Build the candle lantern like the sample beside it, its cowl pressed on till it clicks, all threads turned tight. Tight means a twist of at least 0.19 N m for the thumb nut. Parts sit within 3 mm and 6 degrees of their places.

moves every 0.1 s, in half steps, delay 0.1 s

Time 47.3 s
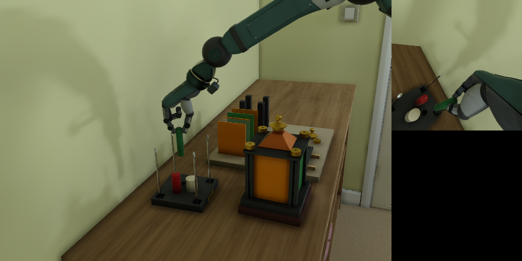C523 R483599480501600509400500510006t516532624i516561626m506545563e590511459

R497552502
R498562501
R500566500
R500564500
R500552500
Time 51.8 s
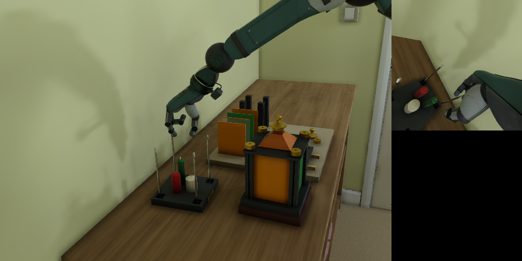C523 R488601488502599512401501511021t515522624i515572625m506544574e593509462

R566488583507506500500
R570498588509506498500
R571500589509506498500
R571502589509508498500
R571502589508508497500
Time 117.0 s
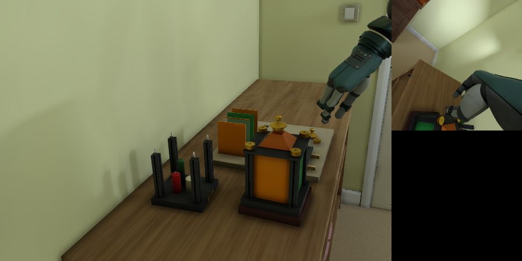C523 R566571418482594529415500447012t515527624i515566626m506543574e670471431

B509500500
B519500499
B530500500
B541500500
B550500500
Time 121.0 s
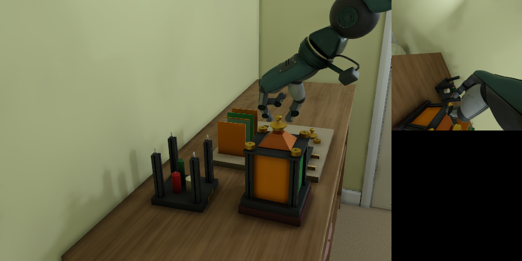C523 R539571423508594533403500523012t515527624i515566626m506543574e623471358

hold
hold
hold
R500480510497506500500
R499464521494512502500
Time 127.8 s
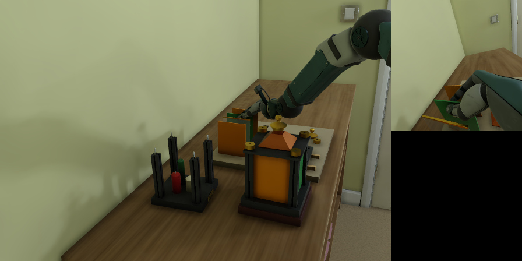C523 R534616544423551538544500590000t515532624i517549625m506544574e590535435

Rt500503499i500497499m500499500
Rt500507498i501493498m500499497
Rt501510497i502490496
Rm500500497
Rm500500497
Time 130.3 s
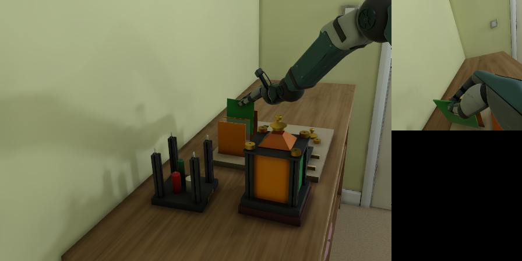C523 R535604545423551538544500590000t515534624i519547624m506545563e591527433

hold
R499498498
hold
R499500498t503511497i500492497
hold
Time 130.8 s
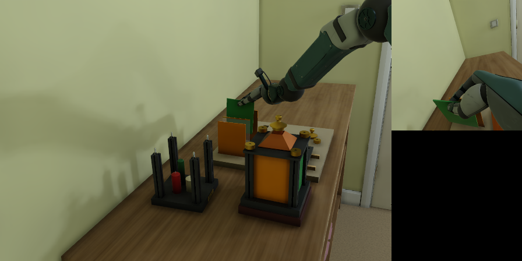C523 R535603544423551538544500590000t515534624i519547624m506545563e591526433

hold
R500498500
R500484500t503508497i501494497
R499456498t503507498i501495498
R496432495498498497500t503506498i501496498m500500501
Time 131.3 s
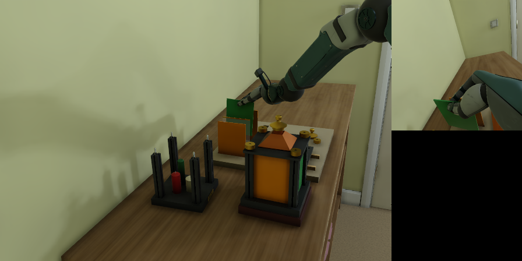C523 R535601544423551538544500590000t515533624i517546624m506545563e592524432

R490418490497496492500i500499499
R480414480495492486500m500500502
R470420470491486479500t502507499m500500502
R459438463488482474500t502506499m500499502
R455460461488480471500i500500501m500499502
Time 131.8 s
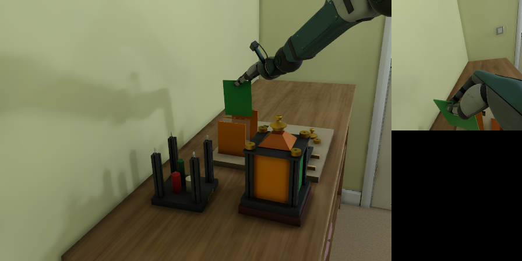C523 R530582539427562530537499593000t515532625i518546624m506545565e592511424

R454476460490476470500
R455482461493476470500m500500502
R455484461494474472500i500497499
R458488462494474472500
R459488463495472474500t501503499
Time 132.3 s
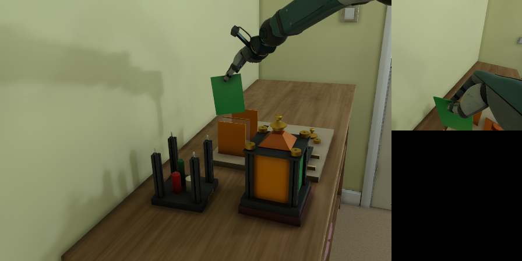C523 R519577528442581510516500599000t516534624i517549625m506544567e588508420

R461488465498472474500
R461488465498472474500
R462490466499470476500
R462490466502470476500
R463488468503468478500
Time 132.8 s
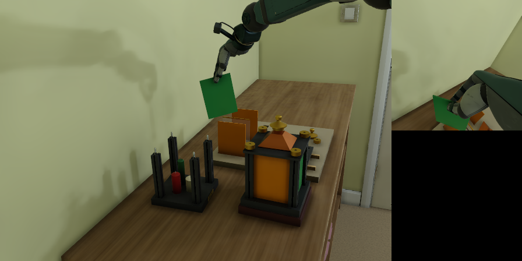C523 R510574519462592496490500599000t516534624i517548625m506544567e583510419

R464488469504468479500
R467492470504468479500
R467492470505468481500
R466490468508468481500
R469490469508468481500
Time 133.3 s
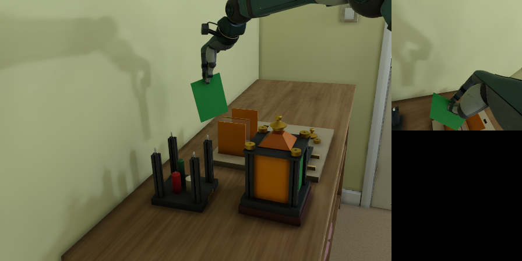C523 R502572511483598493462500593000t516534624i517548625m506544567e578513418

R469492469509468483500
R470492470509468483500
R470492470511466484500
R471492469511466484500
R471492469512466486500
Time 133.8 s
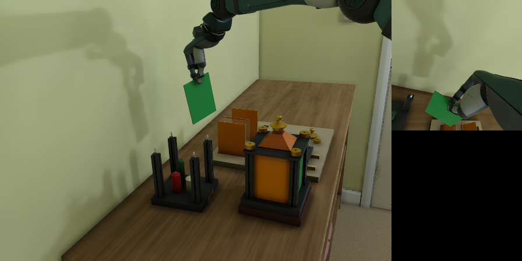C523 R495571503500600500436500577000t516534624i517549625m506544567e574515416

R470492467513468487500
R471492469514468489500
R471492469516466488500
R472492466516466488500
R472494466517468489500t499503499i501496499m500500501
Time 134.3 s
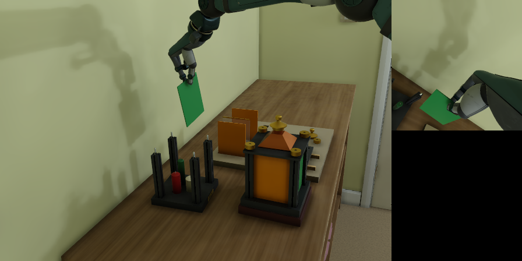C523 R489569496510598515416500554000t516534624i517549625m506544567e571512411

R471492465518468491500
R472492466520468493500
R471494465520468493500
R469492463521468494500
R468492461521470494500
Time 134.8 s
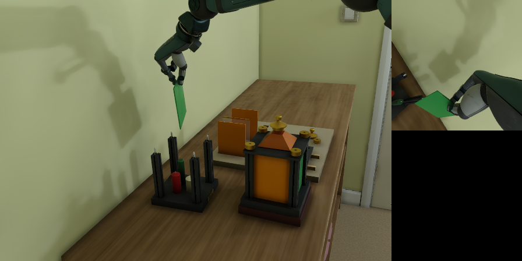C523 R481567488510593535404500528000t515533624i518547624m506544568e570507405

R471492462522470496500
R471494462523472497500
R473492465522476499500
R479494473516482498500
R487496483510488500500
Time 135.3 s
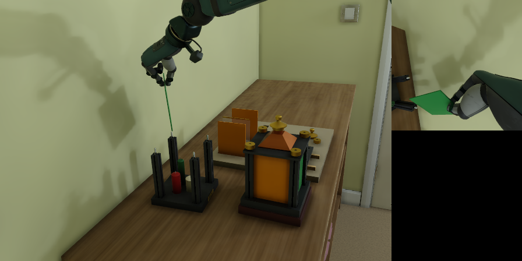C523 R473565479502584555400500503000t515533624i518547624m506544568e570502399

R494500492
hold
R500500500500500500500
hold
Rt501505499
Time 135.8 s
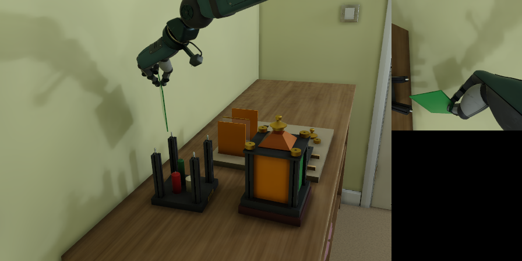C523 R472564478500582557400500500000t515533624i518547624m506544568e570502398

R500498500
R500500500496504501500t501509498i500495498m500500499
R500502500490508503500t501510497i501493497m500500497
R500506503484516505500t501511497i501492497
R500508503478522507500m500500497
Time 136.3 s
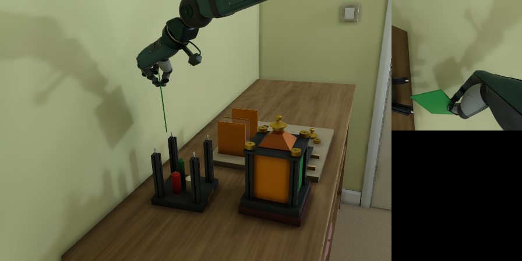C523 R472565478501585553400499504000t515533624i518546624m506544567e569503399

R499508506476524508500m500501497
R501508504477526510500
R501510504477526510500
R501508504478526511500
R500508503483522511500
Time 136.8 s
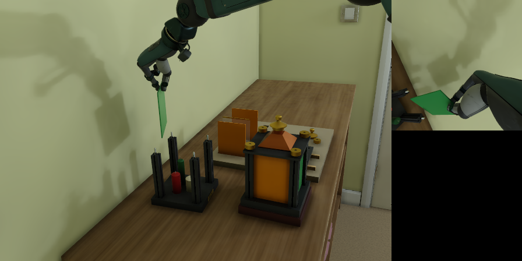C523 R472568478504594533404494527000t515534624i517546624m506545563e567507402

R501506502486518508500
R501504502489516508500
R501502502492512506500
R500502500494508505500
R500500500495506504500
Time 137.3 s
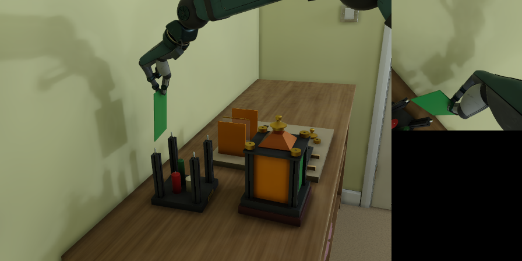C523 R472569478501598522410492542000t515534624i517546624m506545563e567508403

R500500500497504502500
R502500499498502501500
hold
hold
hold
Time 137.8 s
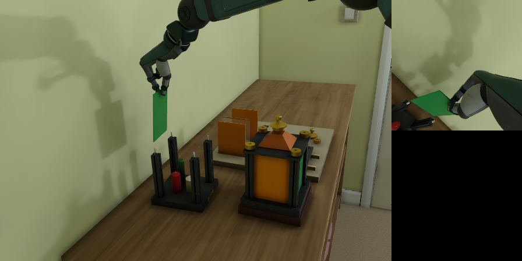C523 R472570478500598520411491545000t515534624i517546624m506545563e568508403

hold
R501502512495504496500
R503506523489508496500
R503516523489508496500
R503522513493506498500
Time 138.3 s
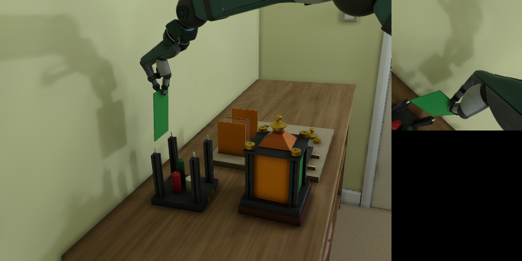C523 R472571481503599515413495548000t515534624i517546624m506545563e565513406

R502522506
R501520502
R501514502
hold
hold
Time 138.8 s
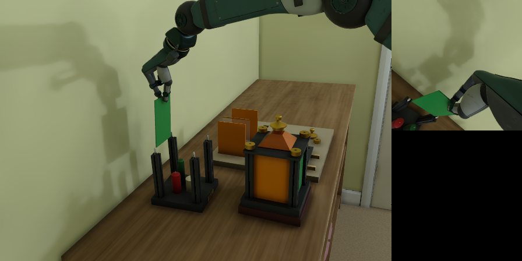C523 R473576482504599513414497550000t515534624i517546624m506545563e565515407

Rt502512497i501493497
hold
hold
hold
hold
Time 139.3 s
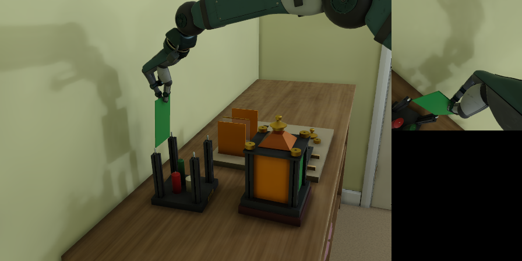C523 R473576482504599513414497550000t515534625i517546624m506545563e565515407

hold
R502498499
R503498498497502500500
R505498496497504500500
R505500496498504501500
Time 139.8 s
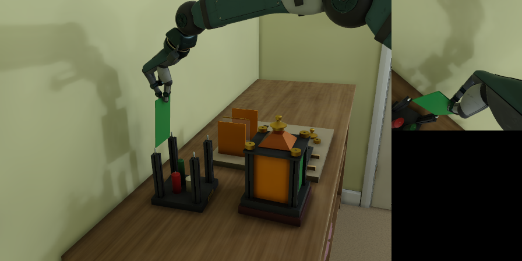C523 R473576482505599512414498551000t515534625i517546624m506545563e565515407

hold
hold
R500504500
R500508500
R501512502
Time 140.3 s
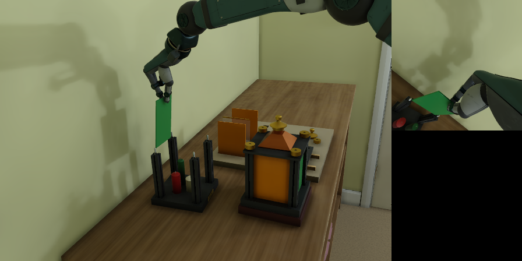C523 R474576481504599512415497552000t515534625i517546624m506545563e565514407

R501512502
R501512502
R501510502
R500510500
R500510500
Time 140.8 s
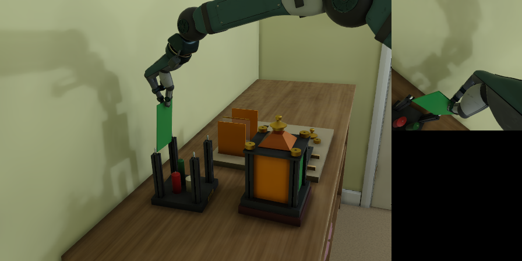C523 R474580482504599512415497552000t515534625i517546624m506545563e565515407

hold
R502502499
hold
hold
hold
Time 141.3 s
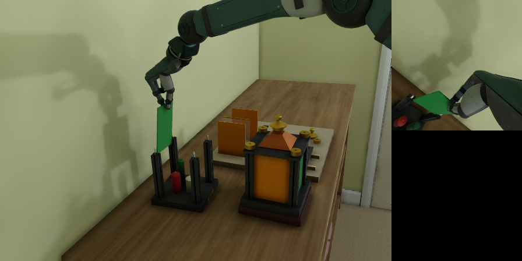C523 R474581482504599512415497552000t515534625i517546624m506545563e565515407

R498504497
R496510491
R494514489500500500500
R496512491
R496514491500498500500
R496516491t502510497i501495498
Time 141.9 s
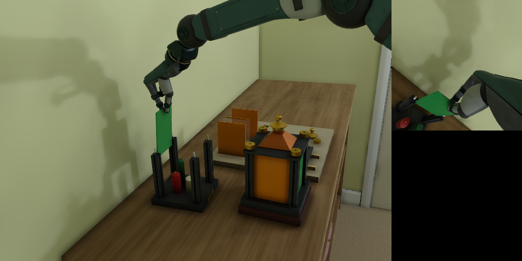C523 R473583480504599512414497552000t515534625i517546624m506545563e564515406

R498528494t502507498i501497499
R498540497t502508498i501496499m500500501
R500556497t502508498i501494498
R500568497t502508498i501492497
R500570497t502508497i501490496
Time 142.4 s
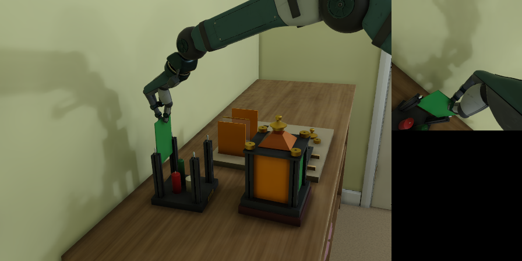C523 R472593479504599512414497551000t515536624i517549625m506545564e563518407

R502570499m500500499
R503562498
R503552498
R503538498
R503526498
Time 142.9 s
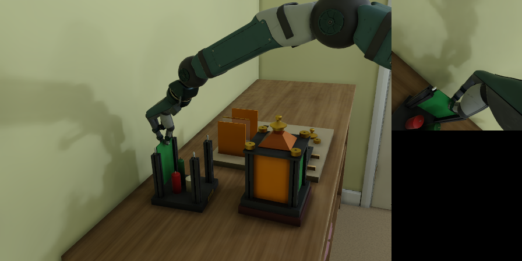C523 R472608479503599512414497551000t515537624i517550625m506545563e561525409

R504514499
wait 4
R502498499
hold
hold
hold
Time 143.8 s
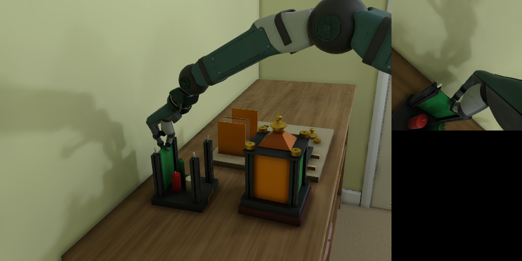C523 R472611479503599512414497551000t515536624i517550625m506545563e560526409

Rt501505499i502490497
Rt501502500i501496499
Rt500499500i500501500
Rt500498499i499503500
Rt500496499i499506500
Rt500492500i497517501m500499504
Rt500494501i497520500m500498507
Rt500499501i498514499m500498508
Ri500502499m500500506
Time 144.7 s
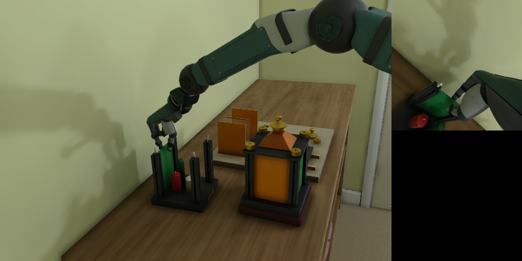C523 R472611479504599512414497551010t515529624i515565626m506543568e560526409

Ri500496499m500501504
R500500500i501495500m500500502
Rm500500502
hold
R500492500i500499500
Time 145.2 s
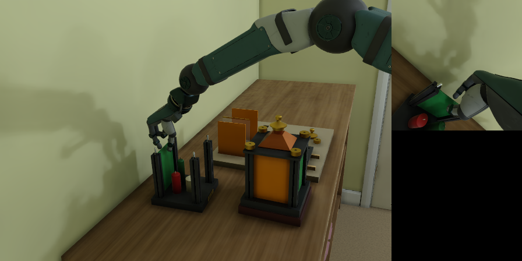C523 R472611479504599512414497551007t515531624i516563626m506543573e560526409

R503482500
R503470500
R503464500t500496500i500503500
R505450506497506502500
R513440513495512504500
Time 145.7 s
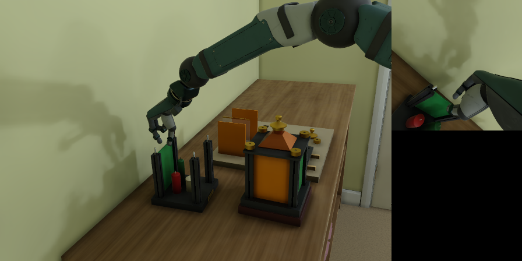C523 R473604479504599512414497551009t515529624i516564626m506543574e562521409

R523454523490520507500
R533482530487528510500
R538500536486532511500
R539504538486532511500
R541504537487532513500
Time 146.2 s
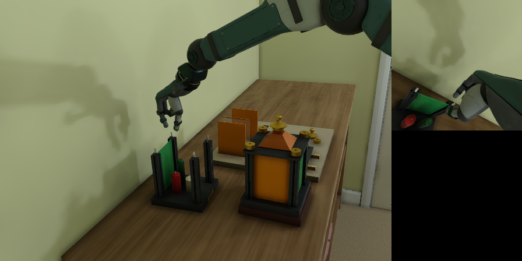C523 R479597486497600501428497569012t515527624i516566626m506543574e567518411

R541506537488532514500
R541506537488532514500
R541504537489532516500
R541504537491532517500
R544504537491532517500
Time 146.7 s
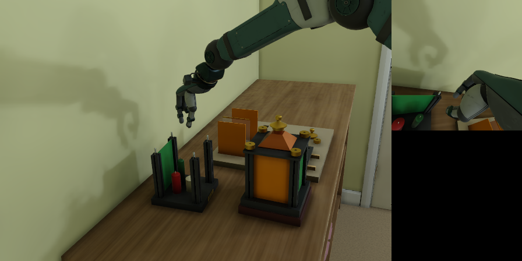C523 R489598495482598493452498587012t515527624i516566626m506543574e572516415

R544506537492532519500
R545506539492532519500
R545506539493530520500
R548506539496530521500
R548508539496530521500
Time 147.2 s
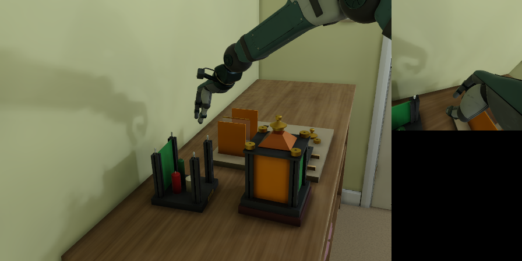C523 R499600505464593494479498598012t515527624i516566626m506543574e577514418

R549506541497530522500
R549508541498530524500
R552508541500528523500
R553508543501528524500
R554508544502528526500
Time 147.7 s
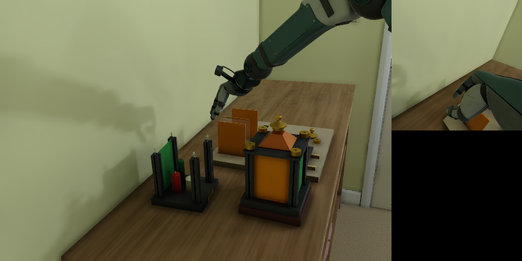C523 R511601516445583504506499600012t515527624i516566626m506543574e583514422

R555510546502528526500
R556510548505526526500
R558512546507524525500
R555512546507522525500
R542518536507518520500
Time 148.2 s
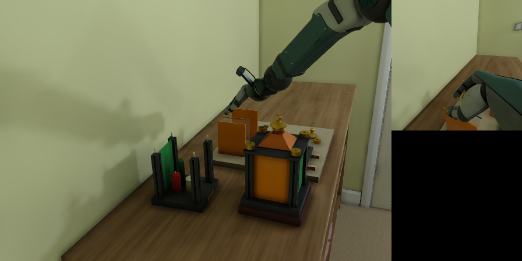C523 R525603529430568522530500595012t515527624i516566626m506543574e588518427

R527530522504510512500
R513524510502504506500
R505510504
hold
R502500499500500500500
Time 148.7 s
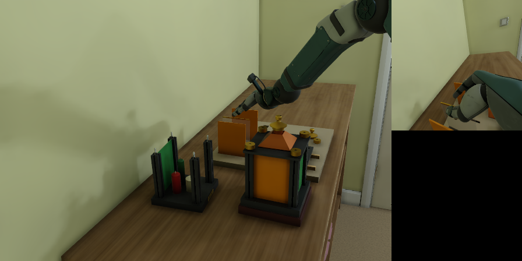C523 R529608533426561529536500593012t515527624i516566626m506543574e589522429

hold
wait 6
R500512503
R499524506
R501530504
R501528502
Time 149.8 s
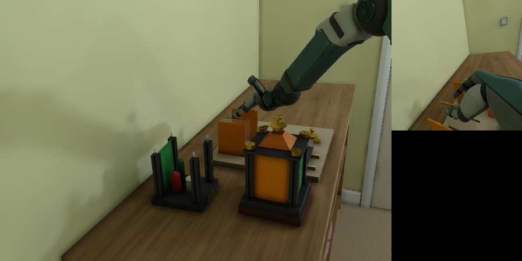C523 R529611534426561529536501593012t515527624i516566626m506543574e588525431

R501524502
R500520500
R500512500
hold
hold
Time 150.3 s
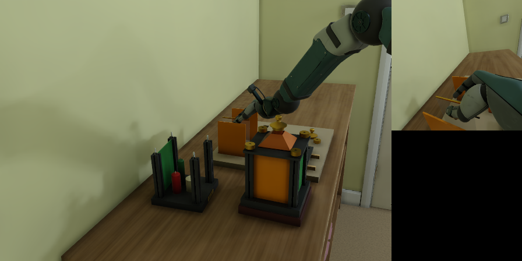C523 R529616534426561529536500593012t515527624i516566626m506543574e588528432

Rt500505500i500495500
hold
Rt500505500i500494500
Rt500504500i500494500
Rt500504500i500494500
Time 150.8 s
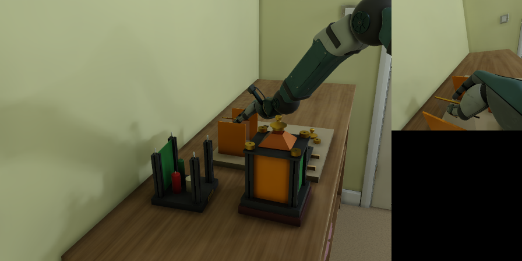C523 R529616534426561529536500593005t515532624i516560626m506543574e588528432

Rt500504500i501494500
Rt500504500i501493499
Rt500504500
Rt500501499i500497499
Rt501505498i501495498m500500499
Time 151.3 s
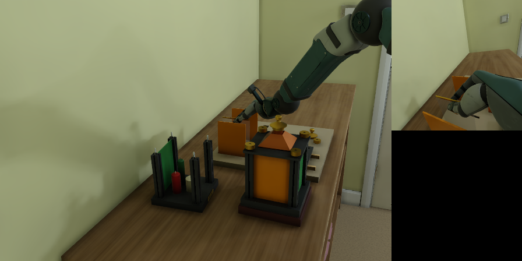C523 R529616534426561529536500593000t515536625i517552625m506543574e588528432

Rt501508497i502492497m500500497
hold
Rt500508497m500500497
R500496500t500509497m500500497
R500482500i500493497m500500497
R502466499t501509497m500500497
R502456499i501492497m500500497
